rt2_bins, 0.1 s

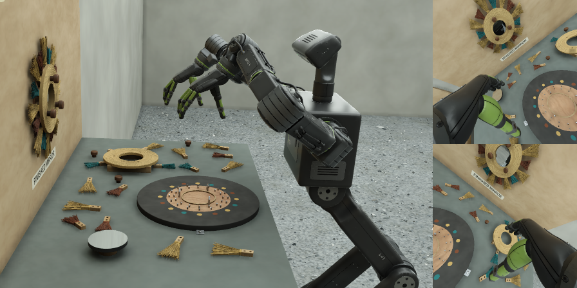R 458 -182 1129, 0 0 -100, 100 0 0, 96, tips 15 -12 123, 21 106 124, 4 106 125, -13 107 122, -28 104 102. L 406 142 1176, 0 0 -100, -100 0 0, 96, tips 15 12 123, 21 -106 124, 4 -106 125, -13 -107 122, -28 -104 102. Base. Camera 475 1648 1580, -7 -95 -31, -100 6 6

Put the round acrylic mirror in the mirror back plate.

0 128 128 128 128 128 128 0 128 128 128 128 128 128 128 128 128 128 128 128 128 128 128 128 128 128 128 128 128 0 128 128 128 128 128 128 128 128 128 128 128 128 128 128 128 131 132 128
